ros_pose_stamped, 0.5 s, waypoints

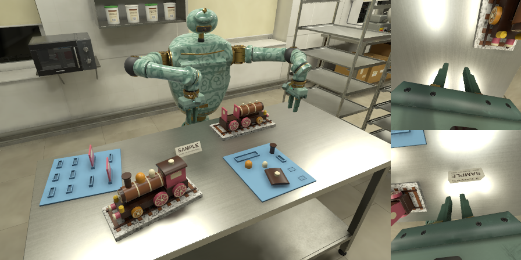R 543 -168 154, 0 1 -100, 31 -95 -1, 20. L 534 368 140, -1 0 -100, -100 -2 1, 36. Base. Camera 1536 -402 719, -83 21 -52, 25 97 -1
right_pose: {position: {x: 0.5432, y: -0.1681, z: 0.1544}, orientation: {x: -0.988, y: -0.156, z: 0.000, w: 0.005}}
right_gripper: {position: 0.0200}
left_pose: {position: {x: 0.5343, y: 0.3680, z: 0.1396}, orientation: {x: 0.713, y: -0.701, z: -0.001, w: 0.003}}
left_gripper: {position: 0.0356}
base: {forward: 0.0000, left: 0.0000, turn_left: 0.000}

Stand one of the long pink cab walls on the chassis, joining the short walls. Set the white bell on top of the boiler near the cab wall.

right_pose: {position: {x: 0.5821, y: -0.2535, z: 0.1485}, orientation: {x: -0.983, y: -0.184, z: 0.001, w: 0.005}}
left_pose: {position: {x: 0.5444, y: 0.3778, z: 0.1370}, orientation: {x: 0.709, y: -0.705, z: 0.002, w: 0.000}}
base: {forward: -0.0001, left: -0.0001, turn_left: 0.000}
